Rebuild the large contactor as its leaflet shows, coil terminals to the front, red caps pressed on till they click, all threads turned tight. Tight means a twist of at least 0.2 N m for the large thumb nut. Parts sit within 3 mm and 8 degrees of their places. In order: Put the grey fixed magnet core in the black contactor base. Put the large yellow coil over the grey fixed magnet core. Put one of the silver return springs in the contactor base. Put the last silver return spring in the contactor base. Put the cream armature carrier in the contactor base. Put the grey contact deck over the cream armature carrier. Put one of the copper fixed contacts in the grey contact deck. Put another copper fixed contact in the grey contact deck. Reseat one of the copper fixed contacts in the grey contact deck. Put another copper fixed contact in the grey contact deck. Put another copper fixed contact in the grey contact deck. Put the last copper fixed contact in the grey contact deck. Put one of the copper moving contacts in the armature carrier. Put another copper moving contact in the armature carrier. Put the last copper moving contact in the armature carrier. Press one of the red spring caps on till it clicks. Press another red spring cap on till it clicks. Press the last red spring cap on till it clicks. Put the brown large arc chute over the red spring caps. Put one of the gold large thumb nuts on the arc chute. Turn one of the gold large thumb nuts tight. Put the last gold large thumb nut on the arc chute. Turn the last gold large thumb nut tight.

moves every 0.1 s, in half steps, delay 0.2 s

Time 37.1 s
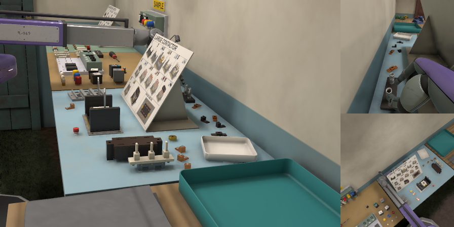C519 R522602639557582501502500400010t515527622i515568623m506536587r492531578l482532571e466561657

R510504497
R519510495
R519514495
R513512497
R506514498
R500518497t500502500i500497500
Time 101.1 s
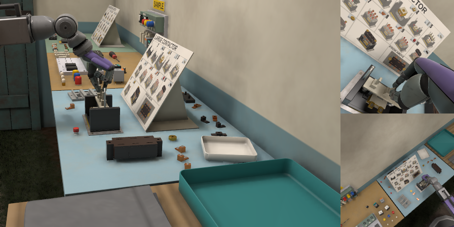C519 R451589550497600499597503523000t516538622i517557621m507532570r492528564l483531556e402541536

hold
R499498498t502510496i500494498
Rt500502499i500499499r500500499
Rt500499500i500501500r500500499
Rr499500500
Rt500499500i500501500r499500500
Rr500500499
Rt501496500i500503501r500500499
Rt500494500i499506501m500501507r500500503l500499504
Rt500496500i499505501m500502509r499502507l500500508
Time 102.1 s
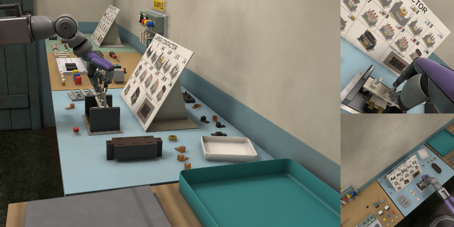C519 R451589550497600499597503523000t515535622i517559622m507532570r492528564l483531556e402541536

Rm500503510r499502508
Rm499503509r500501505l499502509
Rm499502507r500501503
Rm500501505r500501503l500501505
Rm500501503r500501503l500501504
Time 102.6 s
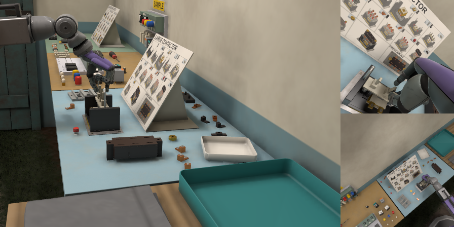C519 R451589550497600499597503523004t515531622i516564623m506536583r492530574l482531567e402541536

Rr500501503l500501502
Rl500501502
Rm500500501
R498496497
R498480497
R498460497
R499460498
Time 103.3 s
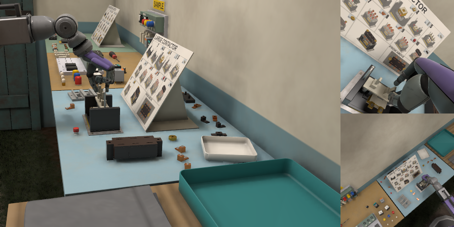C519 R451588550497600499597503523004t515531622i516564623m506536587r492531578l482533570e401540536

R499478498
hold
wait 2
Rt499496502i499506501m500501502
Rt499478504i499527499m499514516r499502507l500501504
Rt498456499i502549489m497545528r496526530l496513521
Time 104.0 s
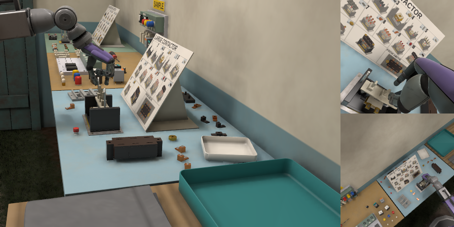C519 R451583550497600499597503523005t515531622i516564623m506536587r492531578l482533570e402536536

Rt499444486i503556478m498579518r494567535l490545532
Rt500454480i504540477m499577500r496589515l486577513
Ri504517487m500551489r499574493l488576487
Rt501489490i503506493m500522490r502539485
Rm500508496r501515491l502515486
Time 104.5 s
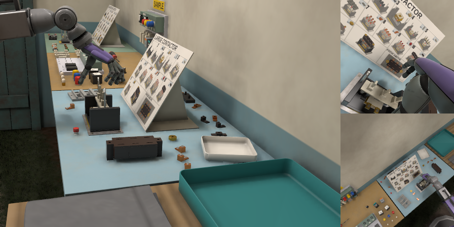C519 R451583550497600499597503523093t514469611i519627603m504618610r486607613l469592601e402536536

R497498500t501500499i501500500m500501500r501502499l504502497
R494498515500508500500t500504502i500495505m500496504r500495505l505495506
R487500535500520500500t500508505i500492508m500492507r500491508l503494507
R479504567500536500500t500508508i500490509m500490509r500489509l502493507
R470508592500548500500t500512508i500489509m500489509r500489508l501497504
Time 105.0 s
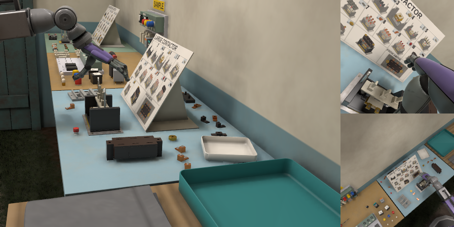C519 R450583552497600499598503520093t515466607i521627602m504628606r487627604l470618584e400536540

R465508611500556500500t500511507i500494505m500494505r500496503
R464508620499562498500t500506504i500498501m500499500r500496503l500497503
R464514622500564497500t500496499i500498501m500498501r500499501l500499501
R464526620500562497500t500498499i500496503m500496503r500497502l500497503
R465542614502558499500t500500499i500496503
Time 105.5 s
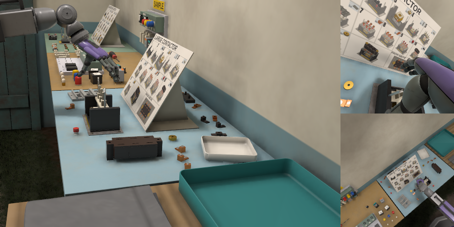C519 R443586577498600500597502475093t515480618i521616611m504618615r487616613l472612591e394539572

R465554611500556500500t500503501
R466560610500556500500t500504501
R466560610500556500500t500502501i500498501m500498501
R468558606500554500500t500499499i501500500m500499500
R471554599500550500500t500500499
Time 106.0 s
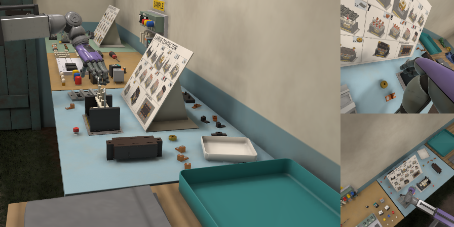C519 R434598606500600500573500431093t515481617i521612614m504614618r487614614l472610593e393550608

R476544582501542502500t500501500
R481534563501534502500m500501500
R488520537501520502500i499500500
hold
hold
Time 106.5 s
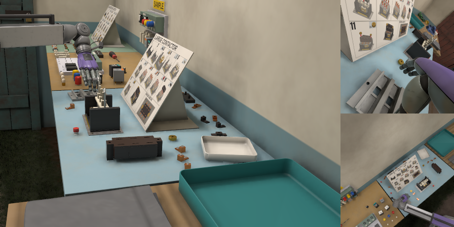C519 R428610627501600500543500410093t515482617i522612614m504613618r487614614l472610593e396559632

hold
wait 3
R500498497
hold
hold
R499514498
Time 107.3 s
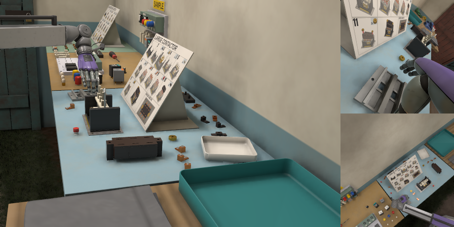C519 R428610627500600500542500409093t515482617i521612614m504614618r487614614l472610593e396559632

R497528500499500498500
R497534500
R499528498t500501501i500498501m500497501r500498501l500499501
R499518498t500505503i500495503m500494503r500495503l500496503
Ri500495503
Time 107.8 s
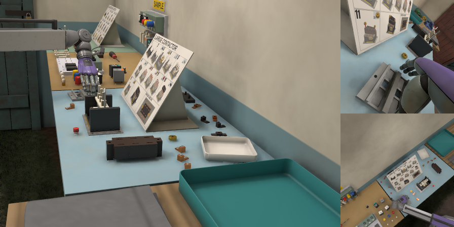C519 R428616628501600500542499409093t515482618i521612614m504613618r487614615l472609593e396564632

R499498498i500495503m500496503r500496503l500496503
Ri500499501m500496503r500495503l500495504
Rt500501501i501500500m500495502r500494502l500494504
Rt500502501m500494501r500493501l500495503
Rt500504502m500495500r500499500l500497502
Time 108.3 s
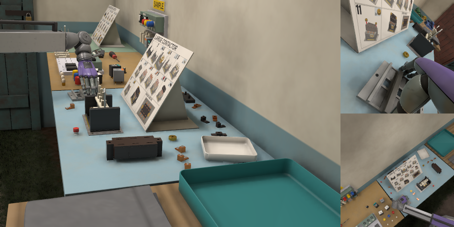C519 R428617627501600500542499409093t515487621i521608617m504605623r488606619l471602598e396565632

Rt500505501m500496500l500497502
Ri499500500m500501500
Rt500510501i499493502m500497500r500498501l500499500
Rt501522503i499488504m500493501r500496501
Rt501531501i500484504m500488501r500495501
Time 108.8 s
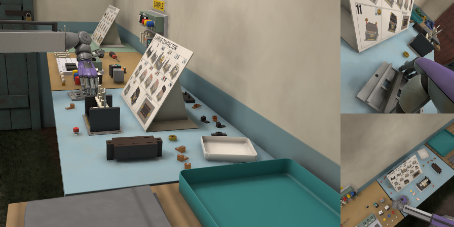C519 R428617628501600500542499409093t515490622i521608617m504603623r488605619l471597601e396565632

Rt501531501m500488501
Rt501533501i500484504m500487501l501499500
hold
Rr500496501
Rt500533501i500485504
R499490498
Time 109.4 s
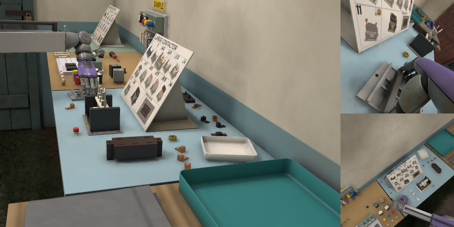C519 R428617628501600500542499409093t515492622i521604619m504602623r488602620l472596601e396565632

R497472500
R501454492500496500500
R506440475500488500500
R513432452500476500500
R519426430500462500500
R522422414500452500500
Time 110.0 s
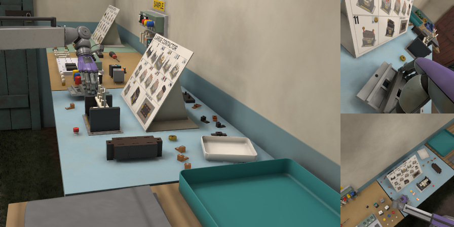C519 R429609625501600500547499412093t515492622i521604619m504602623r488602620l472596601e395556627

R525414405500446500500
R527408401500444500500
R527406401500444497500
R525414405500448497500
R524424408499450498500
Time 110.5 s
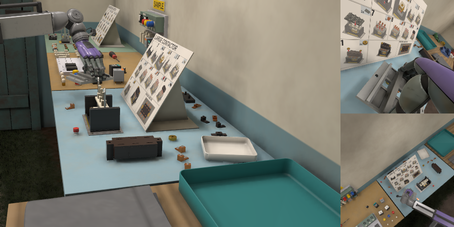C519 R435588603500600500579500439093t515492622i521604619m504602623r488602620l472597601e391539597

R526448406499448498500
R528474397499442498500
R531492387499436498500
R533496383499434498500t499533501i500486504m501487501
R531494387500438497500
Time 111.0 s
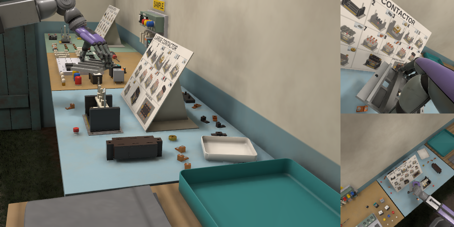C519 R442576579500600500598500483093t515492622i521604619m504602623r488602620l472597601e393531565

R527492401500446497500
R518500425499460498500
R512514450500474500500
R506520472500486500500
Rt501534501i499488503r499497501
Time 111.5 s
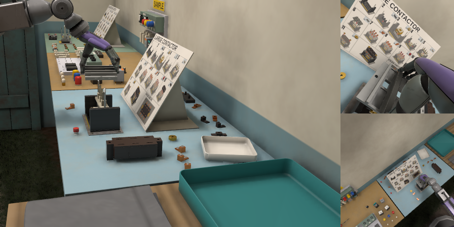C519 R449576556501600500596499528093t514492622i521604619m504601623r488602620l472597601e399532538

R499502496
hold
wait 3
R496496498
R496496498500498500500
hold
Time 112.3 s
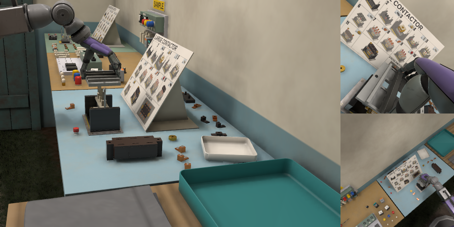C519 R450579554501600500595499531093t514492622i521604619m504601623r487602620l472597601e399533536

hold
hold
R499500498501500502500
R499502498504502502500
R499504498
R498506497
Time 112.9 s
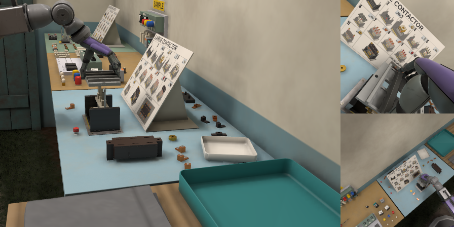C519 R449579554501600500595499532093t514492622i521604619m504601623r487602620l472597601e400533536

R498508497t502534501i500489503
R499508498
R497508500
R496510498
R498510497
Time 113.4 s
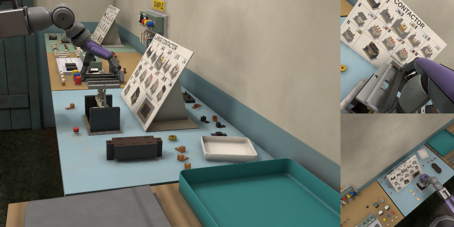C519 R450581554500600502595499531093t515492622i521604619m504601623r487602620l472597601e400536536

R498510497
R498508497
R499506498
R499508498
R498508497
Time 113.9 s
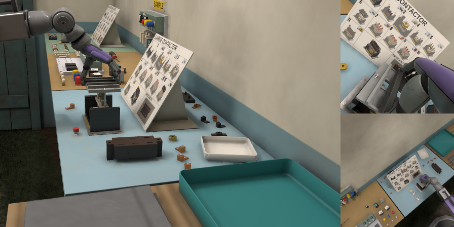C519 R449584554500600502595499532093t514492622i521604619m504601623r487602620l472597601e400538536

R498510497
R499496498500500500500
R498494497
hold
R498498497i499490503m501487501
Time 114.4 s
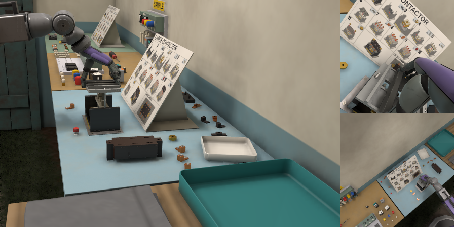C519 R450586554501600501595499532093t515492622i521604619m504601623r488602620l472597601e400539536

hold
hold
R498492497
R498488497
hold
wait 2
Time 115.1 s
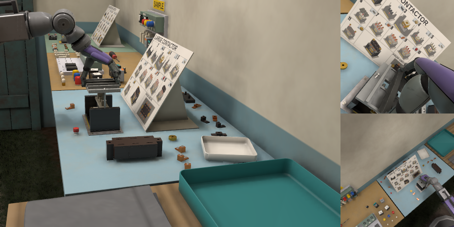C519 R449585554500600502595499532093t515492622i521604619m504601623r487602620l472597601e400538536

R499494498503500500500
R498494497510500503500
R499496496510500503500
R499502496
R499506498
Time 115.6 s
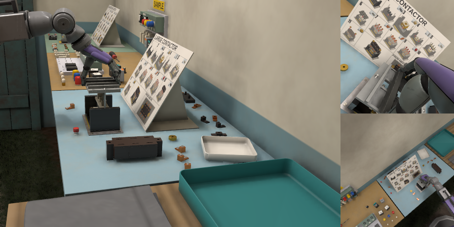C519 R449584554499600506595499532093t515492622i521604619m504601623r487602620l472597601e400538534

R499510498i499491503r500496501
R498510497
R498510497
R499492498
hold
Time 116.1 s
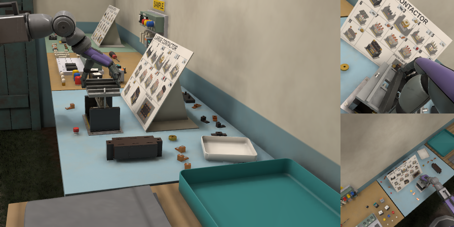C519 R450587554499600506595499532093t515492622i520604619m504601623r488602620l472597601e400540534

hold
hold
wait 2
R498492497t500534501i501492503m501486501r499497501
R498488497
hold
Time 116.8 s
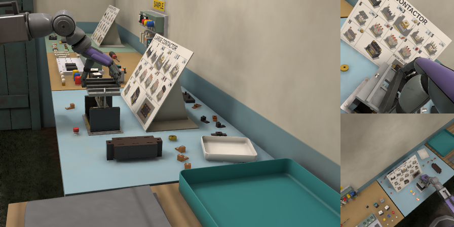C519 R450586554499600506595499532093t515492622i520604619m504601623r487602620l472597601e400539534

hold
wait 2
R499496498496500498500
R499496498492498496500
R499500498
R499506498
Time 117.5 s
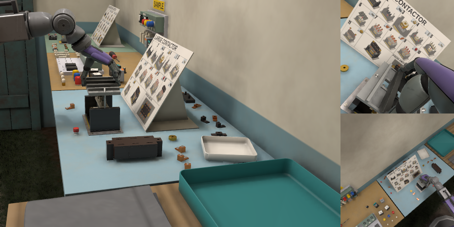C519 R450585554499600505595499532093t515492622i521604619m504601623r487602620l472597601e400538535

R499510498
R499510498
R499508498
R499508498t499533501
R499508498
